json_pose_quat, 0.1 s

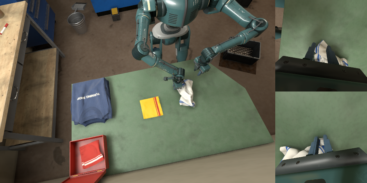R 454 -73 813, 1 1 -100, -100 -1 -1, 16. L 406 89 915, 0 1 -100, 96 26 0, 35. Base. Camera 876 -348 1843, -39 -2 -92, 14 99 -8
{"right": {"position": [0.454, -0.073, 0.813], "rotation": [0.008, -0.711, 0.703, -0.002], "gripper": 0.016}, "left": {"position": [0.406, 0.089, 0.915], "rotation": [0.000, -0.606, -0.795, -0.003], "gripper": 0.035}, "base": [0.000, 0.000, 0.000]}

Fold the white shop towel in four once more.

{"right": {"position": [0.455, -0.073, 0.810], "rotation": [0.005, -0.711, 0.703, 0.001], "gripper": 0.012}}
